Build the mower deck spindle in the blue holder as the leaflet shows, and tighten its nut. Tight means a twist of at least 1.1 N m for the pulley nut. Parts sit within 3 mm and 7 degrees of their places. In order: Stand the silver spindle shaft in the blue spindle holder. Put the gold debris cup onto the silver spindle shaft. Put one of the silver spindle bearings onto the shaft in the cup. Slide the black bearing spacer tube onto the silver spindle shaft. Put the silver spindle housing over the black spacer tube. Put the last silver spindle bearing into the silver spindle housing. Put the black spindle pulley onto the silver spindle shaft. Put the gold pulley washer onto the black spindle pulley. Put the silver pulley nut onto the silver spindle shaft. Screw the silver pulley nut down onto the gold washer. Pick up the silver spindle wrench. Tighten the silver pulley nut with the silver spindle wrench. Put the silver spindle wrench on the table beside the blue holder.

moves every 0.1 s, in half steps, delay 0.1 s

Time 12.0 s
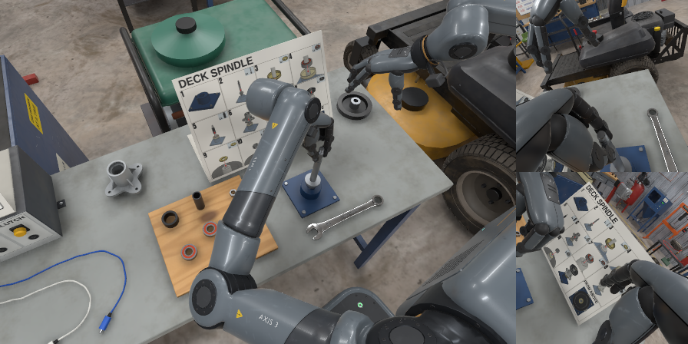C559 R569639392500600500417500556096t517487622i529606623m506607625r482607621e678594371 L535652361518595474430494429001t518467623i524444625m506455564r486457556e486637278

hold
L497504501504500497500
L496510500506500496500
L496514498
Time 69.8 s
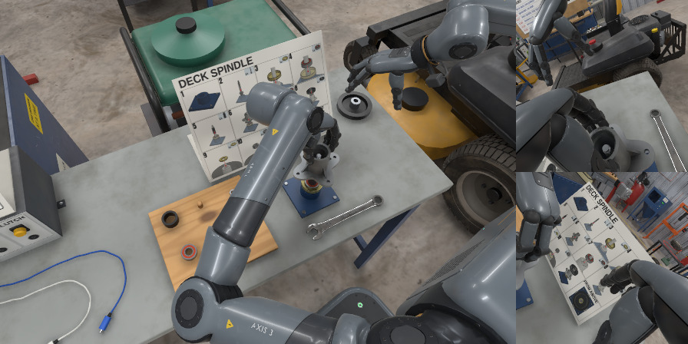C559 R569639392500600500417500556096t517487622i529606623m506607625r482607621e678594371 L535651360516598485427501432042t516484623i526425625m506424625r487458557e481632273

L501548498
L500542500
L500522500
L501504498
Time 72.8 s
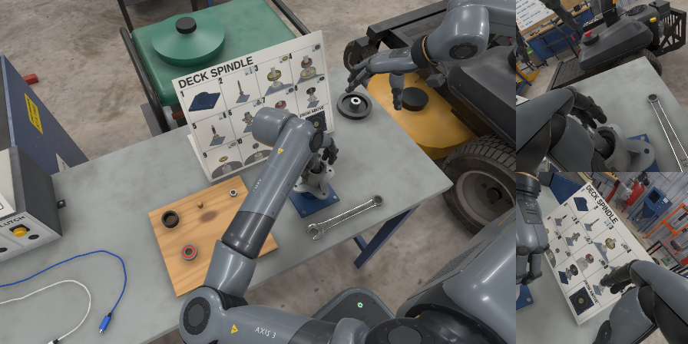C559 R569639392500600500417500556096t517487622i529606623m506607625r482607621e678594371 L535665360513598486426500432066t517495624i527413625m506412625r487459563e483638270

L496500503t500499500r500500502
L480494519
L459488536
L435490533500496500500
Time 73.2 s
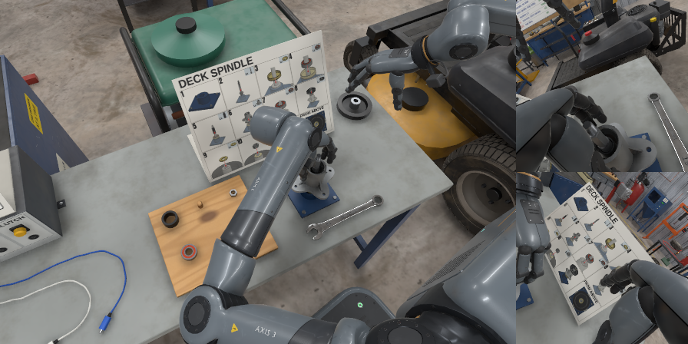C559 R569639392500600500417500556096t517487622i529606623m506607625r482607621e678594371 L534665362513598486426500432066t517495624i527412625m506412625r487460566e483637271

L415498515501490503500
L401506488503484504500
L397512469503480504500
L396514462503478504500
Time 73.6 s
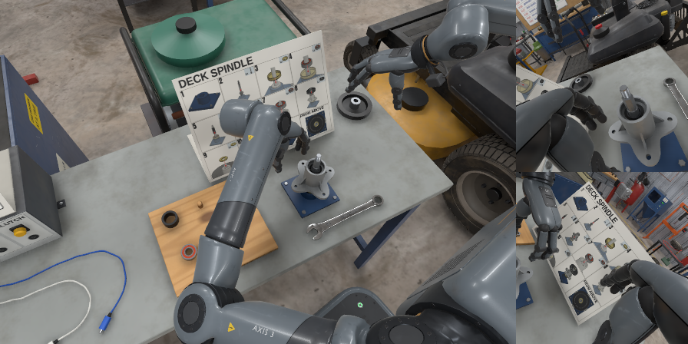C559 R569639393500600500417500556096t517487622i529606623m506607625r482607621e678594371 L516664365512598487431499427066t517495624i527412625m506412625r487460566e481634269

L398516462502478505500
L398516462502478505500
L398516462502480505500
L398518462503480504500
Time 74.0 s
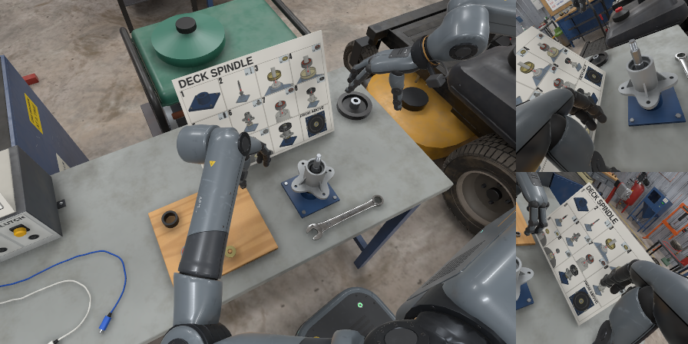C559 R569639392500600500417500556096t517487622i529606623m506607625r482607621e678594371 L493668357511599491444499417066t517495624i527412625m506412625r487460566e478633255

L398518462503480504500
L396516462502478505500
L398516462500478504500
L398516462500480504500
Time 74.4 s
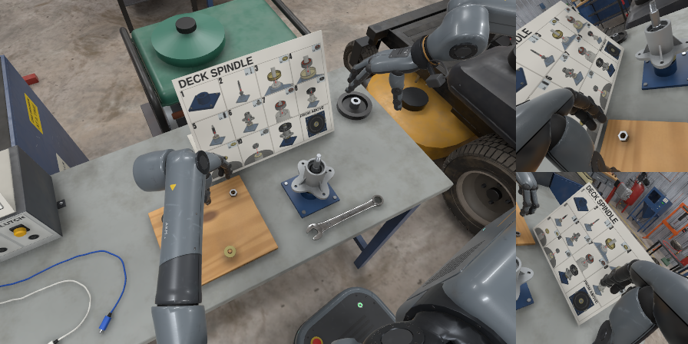C559 R569639392500600500417500556096t517487622i529606623m506607625r482607621e678594371 L470671349509599495458499409066t517495624i527412625m506412625r487460566e477631246

L399516465502480505500e496486480
L402516464502480505500
L408516465502480505500
L429512473503484504500
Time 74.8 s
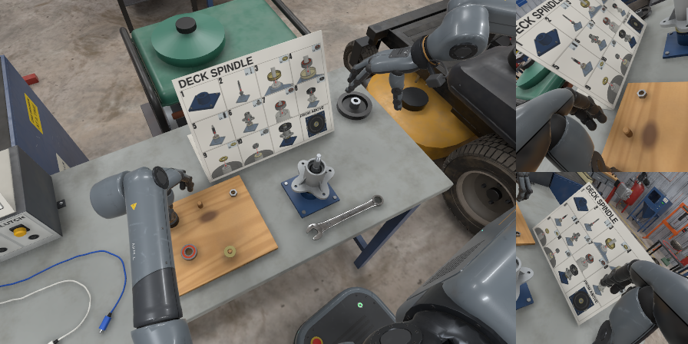C559 R569639392500600500417500556096t517487622i529606623m506607625r482607621e678594371 L445675340507600498475500403066t517495624i527412625m506412625r487460566e476629241

L451508481501490503500
L475502492
L494500499499498502500
L500500500
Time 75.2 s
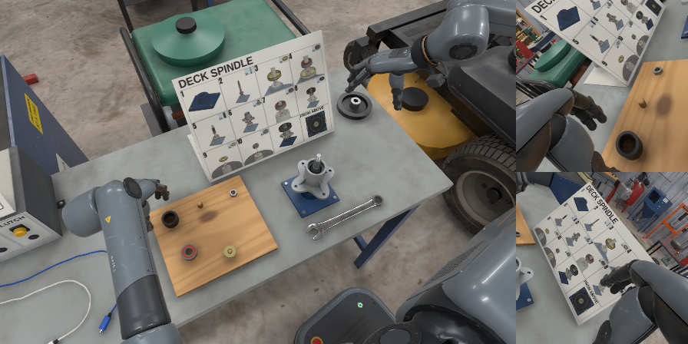C559 R569639392500600500417500556096t517487622i529606623m506607625r482607621e678594371 L436677337506600499481500402066t517495624i527412625m506412625r487460566e476629241

hold
B499500500
B490500500
B476500500
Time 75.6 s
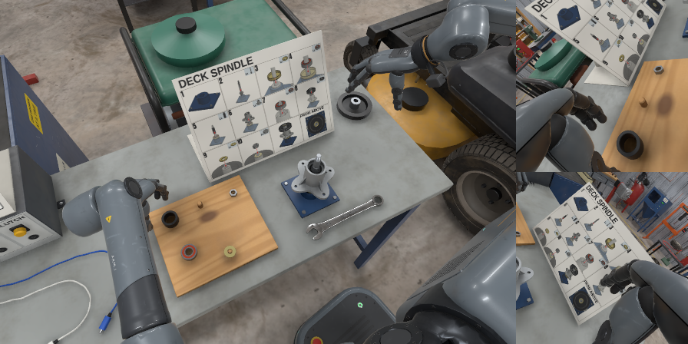C559 R569639392500600500417500556096t517487622i529606623m506607625r482607621e678594371 L436677337505600499482500402066t517495624i527412625m506412625r487460566e476629241

B462500500
B455500500
B456500501
B465500501
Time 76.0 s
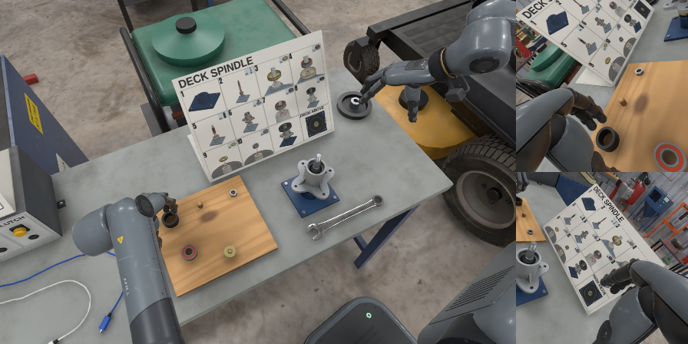C559 R578639381500600499417500556096t517487622i529606623m506607625r482607621e687594360 L445677325505600499482500402066t517495624i527412625m506412625r487460566e485629230

B481500500
hold
hold
hold
